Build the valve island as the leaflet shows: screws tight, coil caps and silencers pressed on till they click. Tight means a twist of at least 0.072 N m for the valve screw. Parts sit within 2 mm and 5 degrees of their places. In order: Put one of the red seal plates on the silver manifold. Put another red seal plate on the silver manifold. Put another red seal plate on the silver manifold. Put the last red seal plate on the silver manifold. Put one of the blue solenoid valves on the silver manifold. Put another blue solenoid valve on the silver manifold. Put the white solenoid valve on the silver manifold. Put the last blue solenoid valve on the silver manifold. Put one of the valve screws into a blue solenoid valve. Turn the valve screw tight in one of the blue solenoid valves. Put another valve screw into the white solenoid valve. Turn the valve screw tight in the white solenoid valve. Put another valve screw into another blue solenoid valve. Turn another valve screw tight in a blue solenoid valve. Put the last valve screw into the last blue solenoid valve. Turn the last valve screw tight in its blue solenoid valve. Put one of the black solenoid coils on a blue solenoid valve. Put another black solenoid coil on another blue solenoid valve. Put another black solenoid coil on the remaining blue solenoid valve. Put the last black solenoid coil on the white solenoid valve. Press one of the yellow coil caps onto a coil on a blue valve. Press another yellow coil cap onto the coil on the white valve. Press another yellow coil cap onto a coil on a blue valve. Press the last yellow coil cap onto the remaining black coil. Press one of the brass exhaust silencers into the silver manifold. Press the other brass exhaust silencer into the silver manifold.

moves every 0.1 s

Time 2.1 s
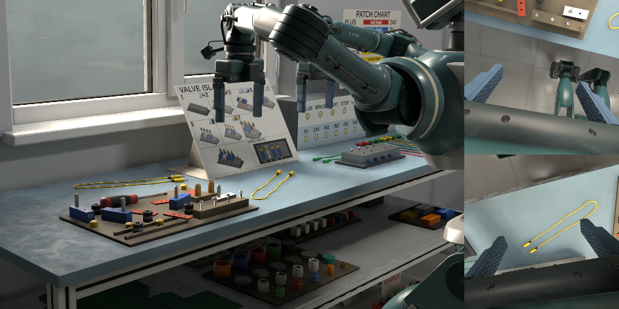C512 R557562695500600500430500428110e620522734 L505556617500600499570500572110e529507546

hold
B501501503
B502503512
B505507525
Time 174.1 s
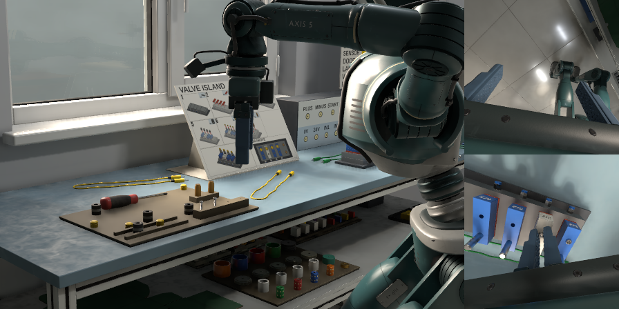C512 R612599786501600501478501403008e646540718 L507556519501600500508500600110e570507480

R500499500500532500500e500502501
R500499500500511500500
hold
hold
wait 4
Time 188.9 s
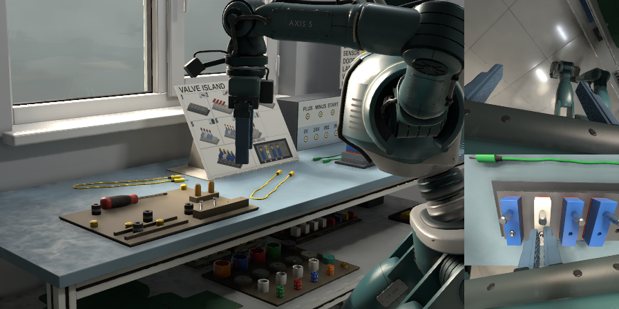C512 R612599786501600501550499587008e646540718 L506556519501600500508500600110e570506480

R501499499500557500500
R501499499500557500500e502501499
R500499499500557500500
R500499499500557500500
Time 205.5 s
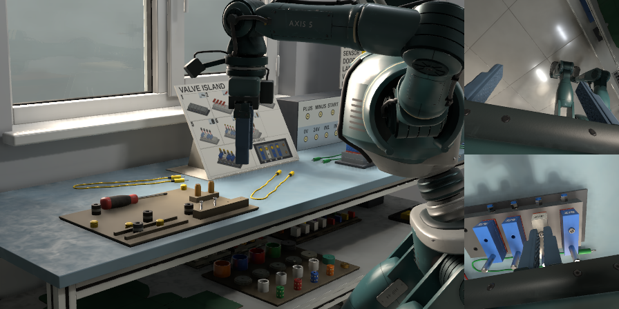C512 R612600786501600501437502423008e646541718 L507556519501600500508500600110e570506480

hold
hold
hold
R500498500
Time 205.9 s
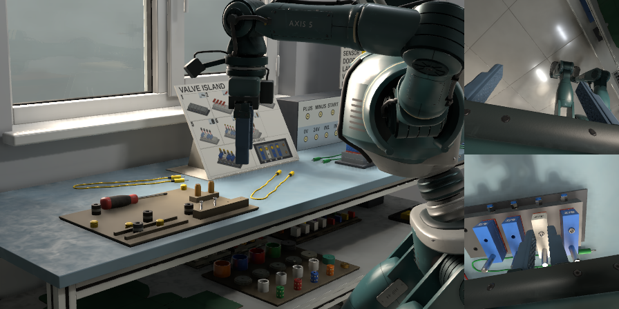C512 R612600786501600501437502423019e646541718 L507556519501600500508500600110e570506480

R500485500
R497472497500498500500
R483470483500490500500
R468476468500482500500e508495491
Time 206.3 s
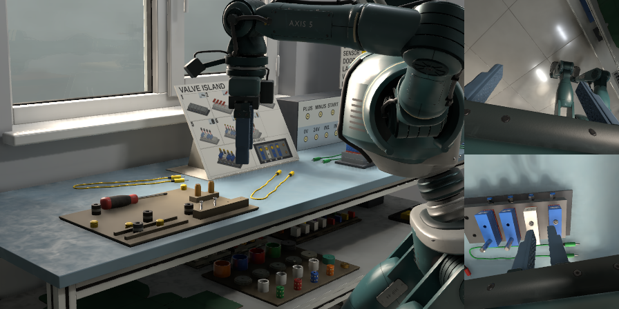C512 R607589780501600502445502416019e647536717 L507556519501600500508500600110e570506480

R459485459500477500500e506500494
R455492455499475500500e503501497
R455497454499475500500
R455500454499474500500
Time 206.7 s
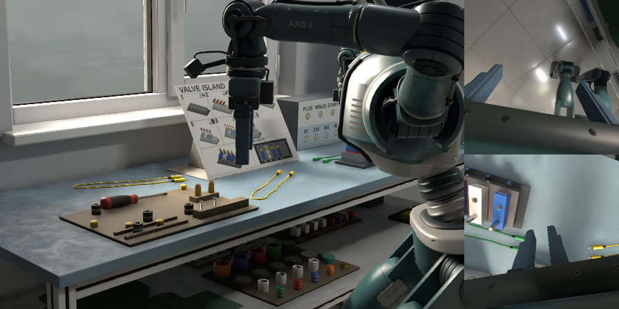C512 R588586760501600502480502402019e648536715 L507557519501600500508500600110e570507480

R454500454499473501500e490502510
R454501454499473500500e485504515
R453500454499473500500e478502520
R453500454499472500500e473501523
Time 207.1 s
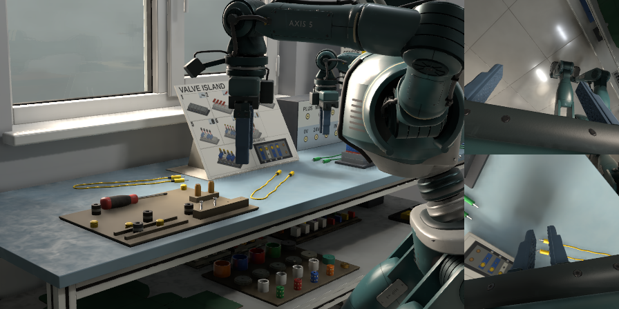C512 R568586740501600502521502402019e642537721 L506556519501600500508500600110e570506480

R454500454499471501500e469502524
R455500453499471501500e460504526
R456500452499471500500e453505527
R457500452499471500500
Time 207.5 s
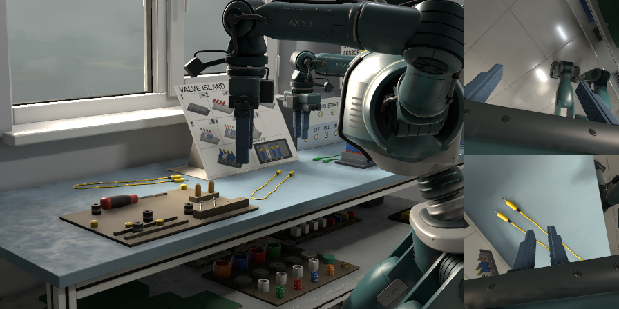C512 R548586718501600501562501421019e624538733 L507556519501600500508500600110e570506480

R458500451499471500500
R460500449499472500500
R462500449500473500500
R462500448500474501503
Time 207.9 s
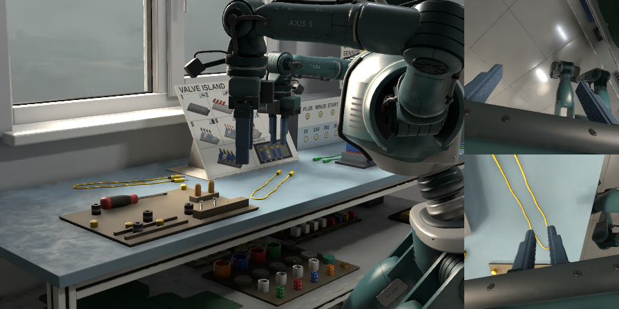C512 R531586696501600501589500454019e595539740 L507556519501600500508500600110e570506480

R464500447499476501500
R465500446499477500500
R466500446500480500500
R466500445500482501500
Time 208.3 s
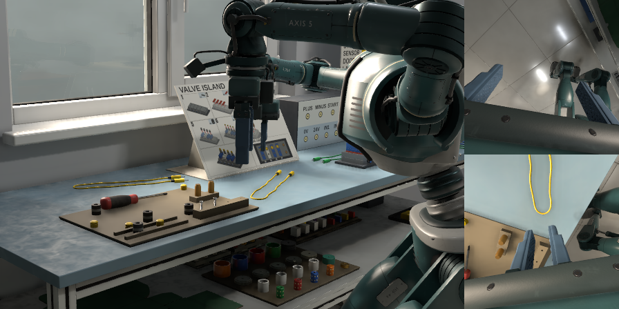C512 R516586671500600501599500486022e562542734 L506556519501600500508500600110e570506480

R467500445499485501500
R467500445499488500500e444500462
R466502445500491501500
R466505446500493501500
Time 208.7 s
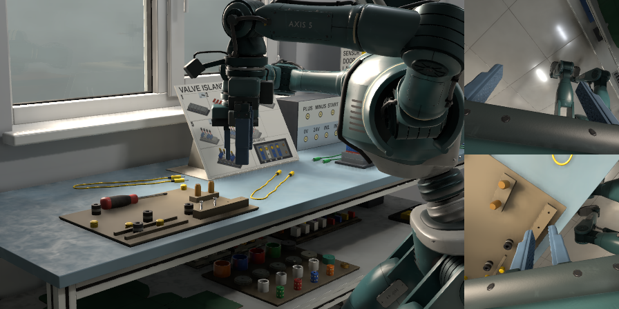C512 R502587646500600501600500504022e536543716 L506556519501600500508500600110e570507480

R469515451500495501500
R474525460500497501500
R485530477
R495530494
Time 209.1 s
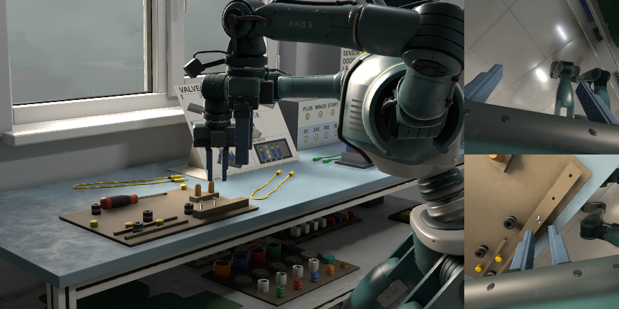C512 R493597632500600501600500508022e524547700 L506556519501600500508500600110e570507480

R499520502
hold
hold
hold
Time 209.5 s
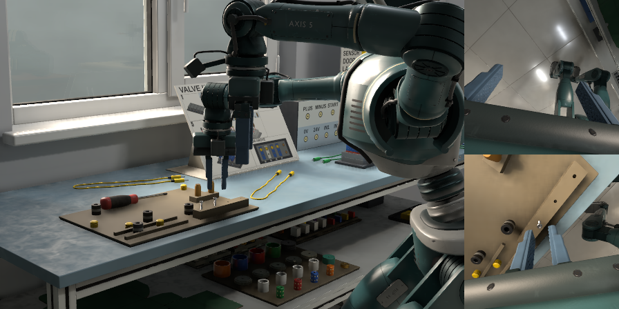C512 R493601632500600500600500508022e525550700 L507556519501600500508500600110e570507480

R499509500499501501500
R499517500
R500517500
R500513500500501500500
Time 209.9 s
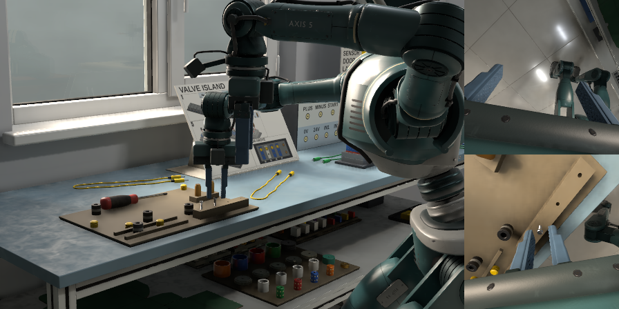C512 R493606632499600499600501507022e525552701 L506556519501600500508500600110e570507480

R500507500
hold
hold
R500500500500500500478
hold
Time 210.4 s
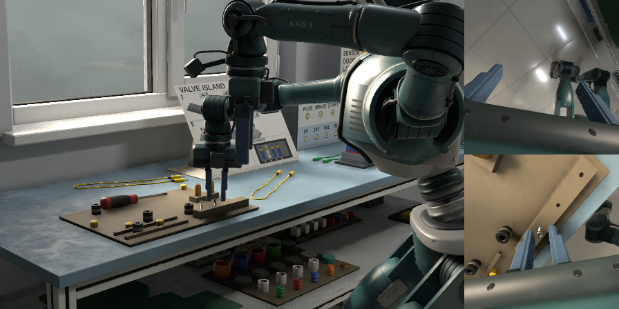C512 R493608632499600499600501506022e525553701 L507556519501600500508500600110e570507480

hold
hold
hold
hold
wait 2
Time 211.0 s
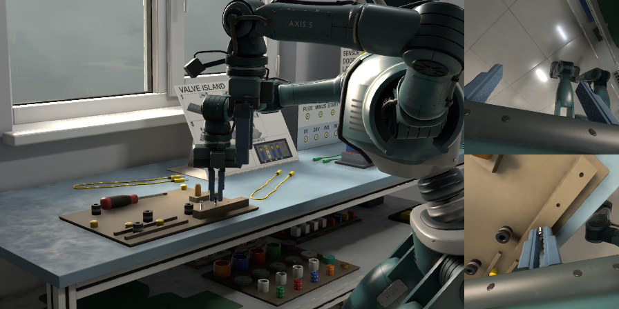C512 R493608632499600499600501506008e525553701 L507556519501600500508500600110e570507480

R500485500
R500468500
R500452500500499500500
R502443502500498500500
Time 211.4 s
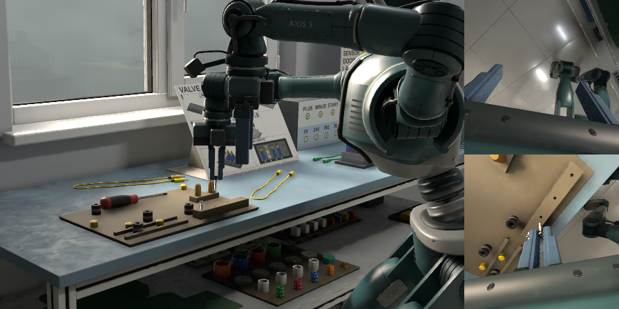C512 R493592632498600499600502507008e525547701 L506556519501600500508500600110e570507480

R511450516500495500500
R521462534500491499500e521473531
R529479548500489499500e534479544
R533491553500488499500e542492546
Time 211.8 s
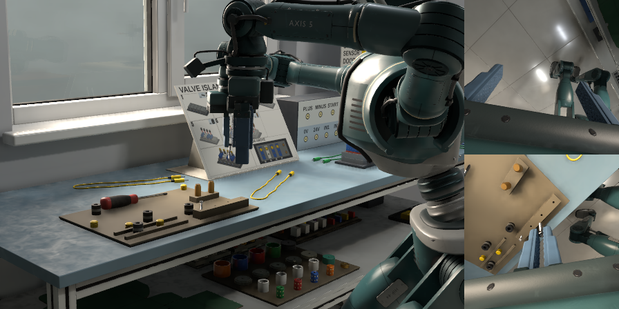C512 R503578648498600499598502521008e533537713 L507556519501600500508500600110e570506480

R534498556500488499500e550501546
R534500557500489499500
R535501557500489499500
R535501556501488499500
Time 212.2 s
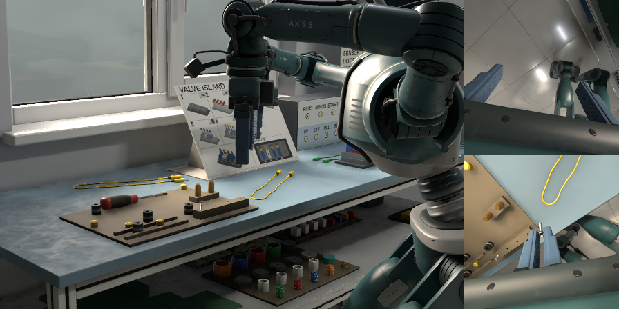C512 R517577674499600499593502537008e557538732 L507556519501600500508500600110e570507480

R535501556501488499500
R536501555500488499500
R537501555500488500500
R537501554500489500500
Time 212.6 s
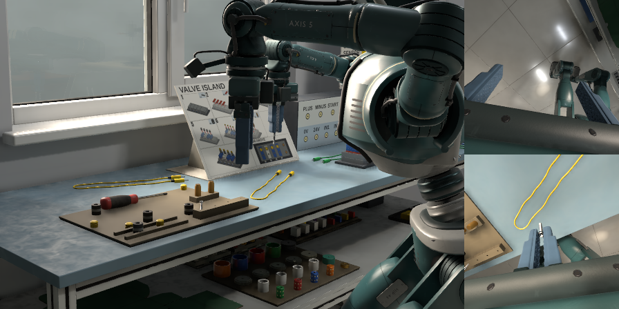C512 R531577695499600499585501552008e589539740 L507556519501600500508500600110e570507480

R539501553501489499500
R540501552501489500500
R541501551501489500500e562502482
R543501549500488500500e556500477
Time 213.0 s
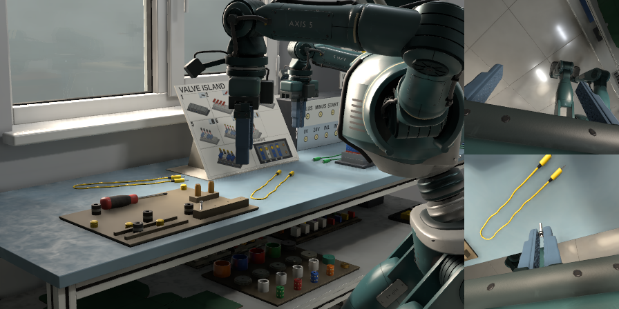C512 R548577718499600500576501566008e620540735 L507556519501600500508500600110e570507480

R544500548500488500500e551488473
R545500547501489499500e544481472
R545500547501489500500e536486473
R545500547501488500500
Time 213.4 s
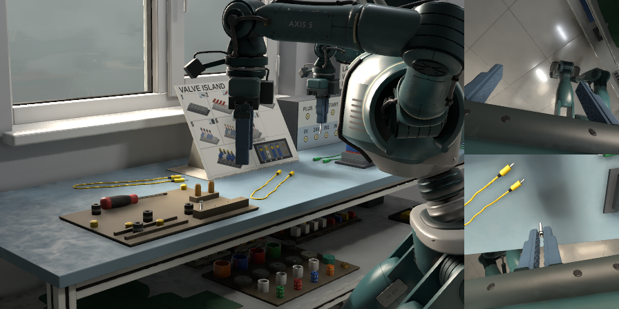C512 R570577742500600500561500579008e640534723 L507557519501600500508500600110e570507480

R546501546501488500500
R546501546501488500500
R546501547501488500500e509502491
R545501546501488499500e504502496
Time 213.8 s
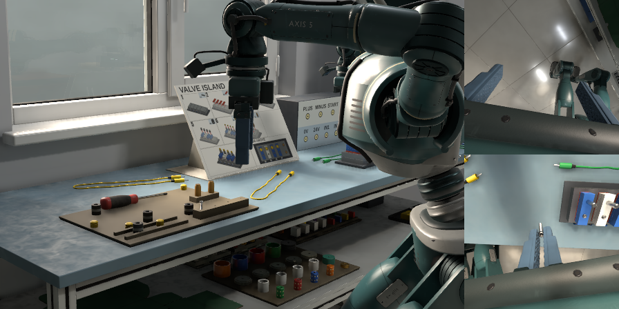C512 R590577763500600500546500589008e648534716 L507556519501600500508500600110e570507480

R544501546501489499500e500501500
R544501546501489500500e497501503
R544504546501488500500e493501507
R543509544501488499500e489501511
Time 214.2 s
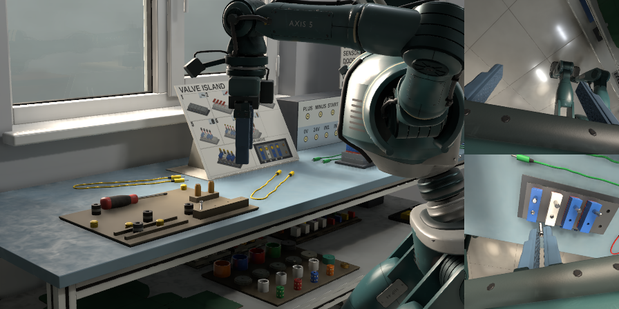C512 R610578784500600500530500595008e646534717 L507556519501600500508500600110e570507480

R534518536501490499500e488505512
R523525526501491499500
R511524514501494499500
R502517504
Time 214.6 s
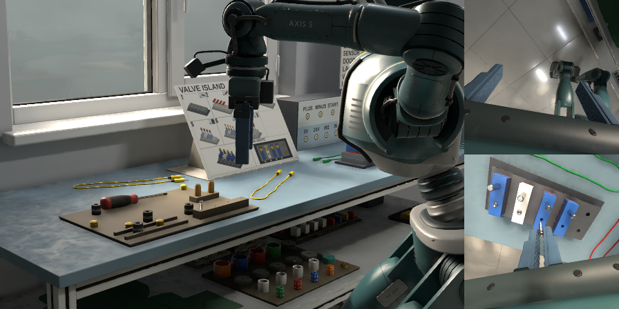C512 R620588793501600501520499598008e642537721 L507556519501600500508500600110e570506480

R498508501
hold
hold
R499500500
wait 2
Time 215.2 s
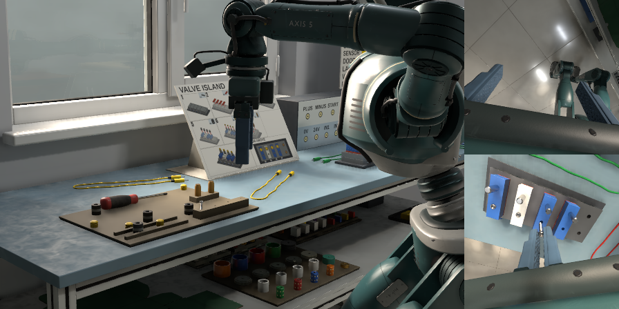C512 R619589793501600501520499598008e642538721 L507556519501600500508500600110e570506480

R500501500
R500504500
R501505501501499500500
R501505501
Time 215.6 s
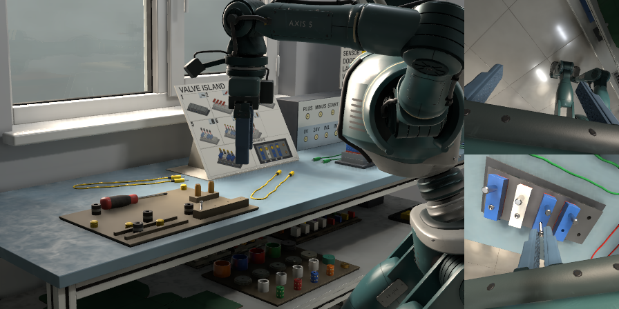C512 R619590794501600502519498598008e642538721 L507556519501600500508500600110e570506480

R500505500
R500506500
R500505500
R500505500
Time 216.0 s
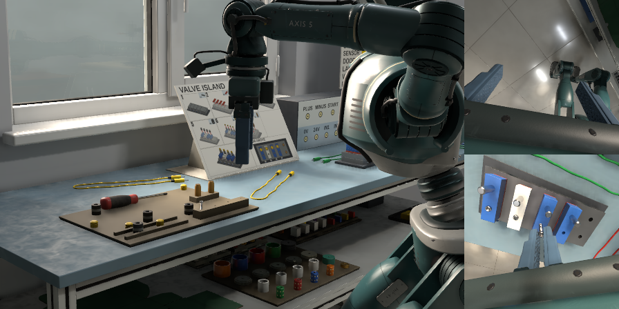C512 R619593794501600502519498598008e643539721 L507556519501600500508500600110e570506480

R500506500
R500506500
R500505500
R500505500
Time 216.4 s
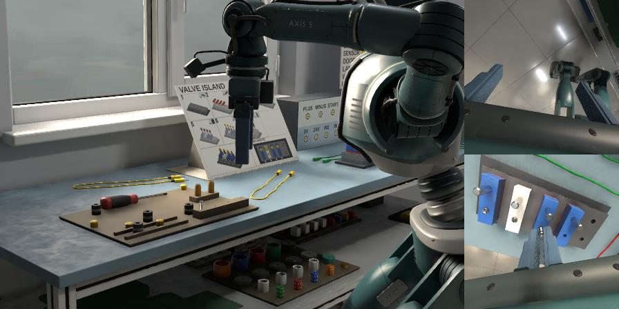C512 R619595794501600502519498598008e643540721 L507556519501600500508500600110e570506480

R500505500
R500505500
R500505500
R500505500
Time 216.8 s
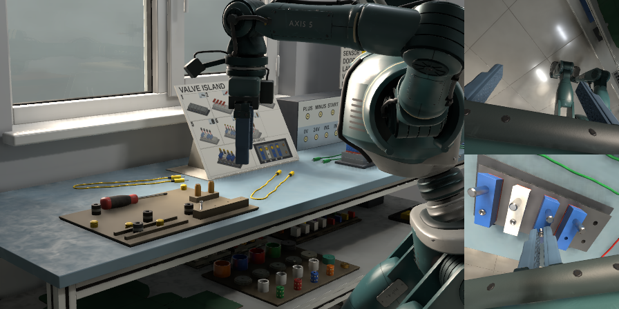C512 R619598794501600502519498598008e643541721 L507556519501600500508500600110e570506480

R500506500
R500506500
R500504500
R500501501501500500500
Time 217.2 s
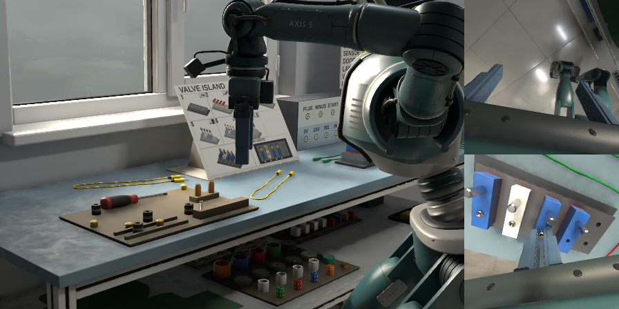C512 R620600793501600501519498598008e643541721 L507556519501600500508500600110e570506480

R500500501500500500500
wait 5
R500500501501523500500
R500500501501545500500
R500500501501552501500e501500500
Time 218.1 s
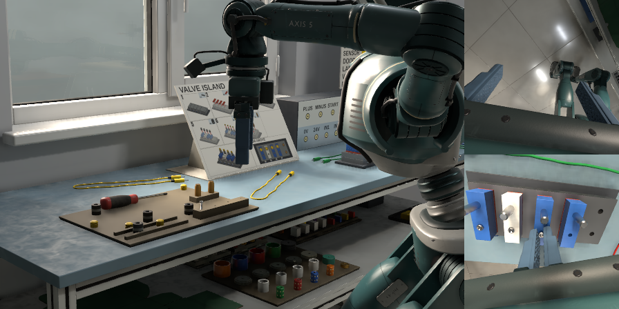C512 R619600793501600501550498586008e643540721 L507556519501600500508500600110e570506480

R500500502501552501500
R500500502501553500500e501501500
R500500502501554500500
R500500502501553501500
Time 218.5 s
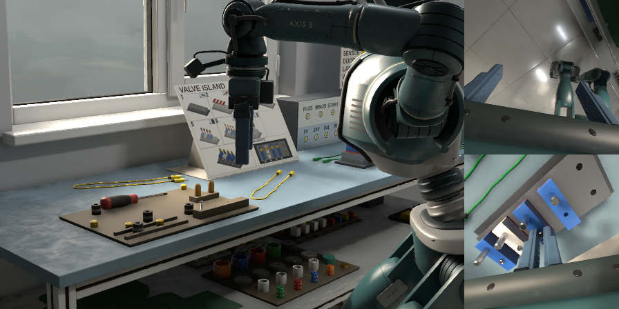C512 R619600793501600501597498524008e643541721 L506556519501600500508500600110e570506480

R500500502501553501500e500500501
R501500502501553501500
R501500502501553500500e500501501
R501500502501553500500
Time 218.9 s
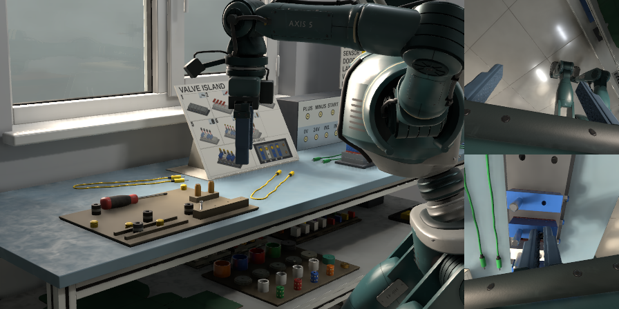C512 R619600793501600501585500447008e642541721 L506556519501600500508500600110e570506480

R501500502501553501500e501501500
R501500502501553501500
R502500502501553500500e500500501
R502500502501553500500
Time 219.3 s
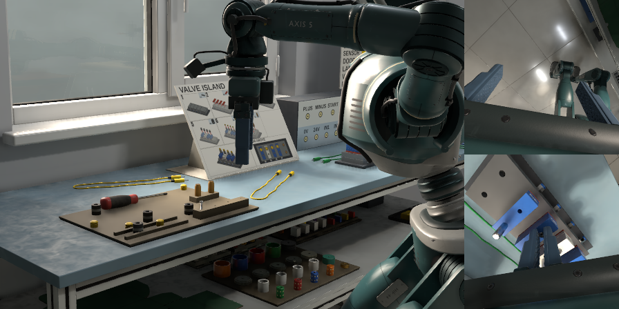C512 R619600793501600502521501402008e642541721 L506556519501600500508500600110e570506480

R502500501501554501500
R502500501501553501500e501501501
R502500501500550500500
R502500501500531500500
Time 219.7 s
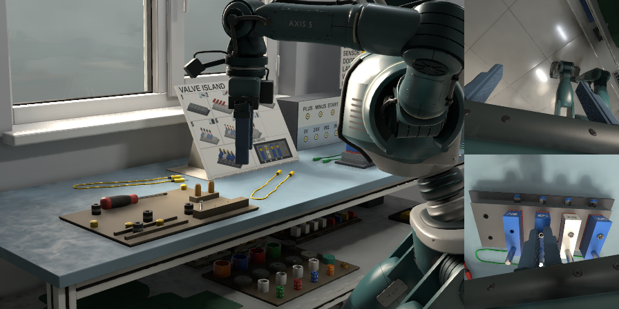C512 R619600794501600502446502416008e642540721 L506556519501600500508500600110e570506480

hold
R502500500500502500500
hold
R501500500500497500510
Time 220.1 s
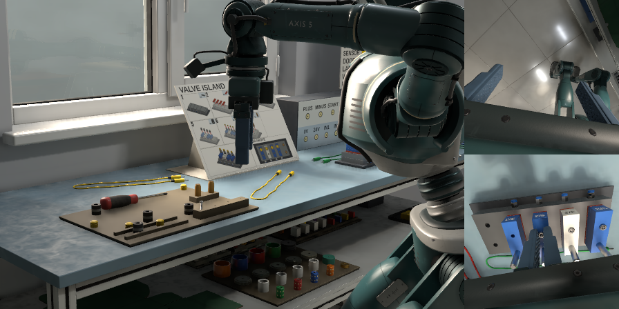C512 R619600794501600502438502421008e642540721 L506556519501600500508500600110e570506480

R501499500499476499509
R501499500499454499500e498501503
R500500500499445500500
R500500499499443500500e501503500
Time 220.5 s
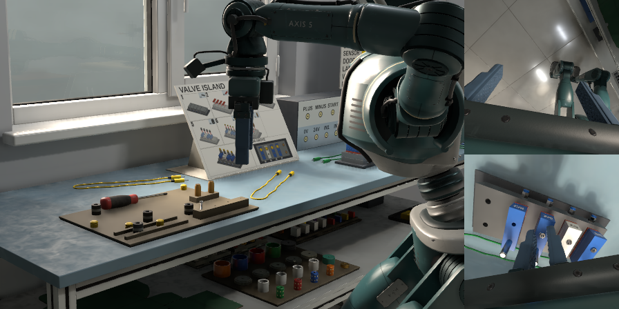C512 R619599794501600501491501400017e642540722 L507556519501600500508500600110e570506480

R500500499500443499500
R499500500500443500500
R499500500500443500500e501501500
R500500500500443500500
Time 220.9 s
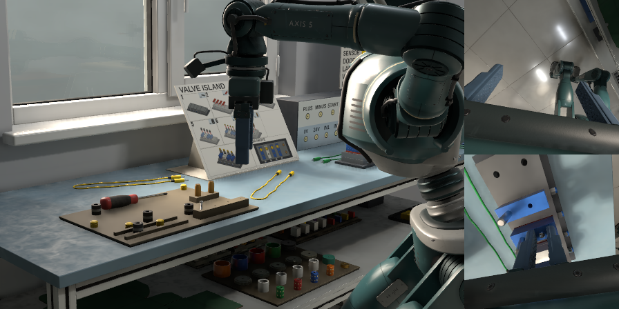C512 R619599793501600501571500430017e642541722 L506556519501600500508500600110e570506480

R500500500499443500500
R500500500500443500500e501501500
R500500500500443500500
R500500500500443500500e501501500
